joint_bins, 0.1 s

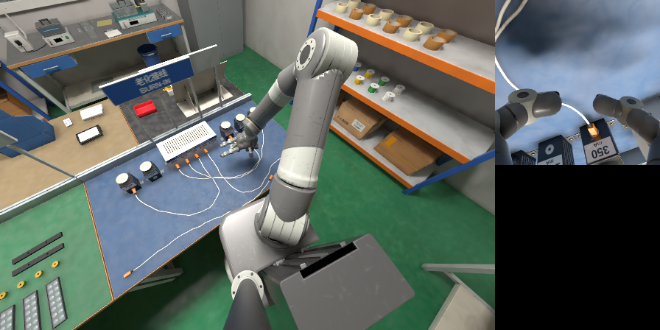R joints 42 42 31 124 -52 13 -52, 539 -69 891, 23 13 -96, 21 96 18, 32, tips 0 -29 158, 30 125 157, 0 26 160, -30 124 157. Torso joints 845. Base. Camera 2 130 1698, 46 -20 -86, -39 -92 0

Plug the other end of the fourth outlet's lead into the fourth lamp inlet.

130 125 121 130 130 125 134 53 128 128 128 128 128 128 128 128 128 128 128 128 128 128 128 128
